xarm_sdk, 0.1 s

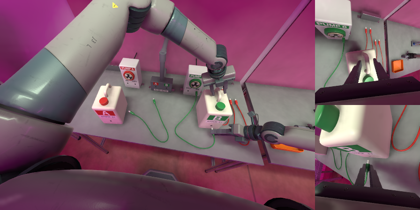R 445 -264 58, 22 58 -79, 7 -81 -57, 14. L 609 -244 222, 19 -41 -89, 8 -90 43, 45. Base. Camera 128 8 726, 56 10 -82, 17 -99 0
right.set_servo_cartesian([444.6, -264.4, 58.4, -143.8, -13.0, -4.1])
right.set_gripper_position(95)
left.set_servo_cartesian([608.9, -243.9, 221.6, 154.1, -7.8, 9.1])
left.set_gripper_position(300)
base.move(0.0, 0.0, 0.0)

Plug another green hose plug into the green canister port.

right.set_servo_cartesian([446.2, -263.7, 56.6, -143.9, -13.1, -4.0])
right.set_gripper_position(2)
left.set_servo_cartesian([608.7, -244.4, 221.5, 154.0, -7.9, 9.1])
base.move(-0.2, 0.0, 0.0)
